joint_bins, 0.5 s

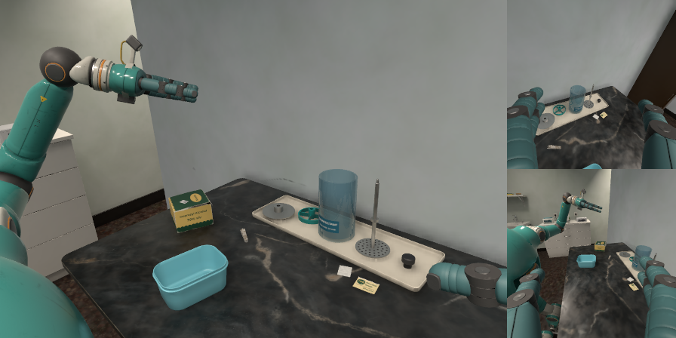R joints 64 56 27 106 128 -93 63, 429 -217 360, 1 98 -21, 100 0 2, 126, tips 0 -75 146, 12 74 147, -12 74 147. L joints 24 81 61 123 -81 68 -71, 465 341 409, 84 -47 -28, -45 -88 15, 126, tips 0 75 145, 12 -74 147, -12 -74 147. Torso joints 344. Base. Camera 159 -282 508, 54 75 -37, 79 -60 -6

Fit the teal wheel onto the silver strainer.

128 128 128 128 128 128 128 255 128 128 128 128 128 128 128 128 128 128 128 128 128 128 128 128 255 128 128 128 128 128 128 128 128 128 128 159 155 73
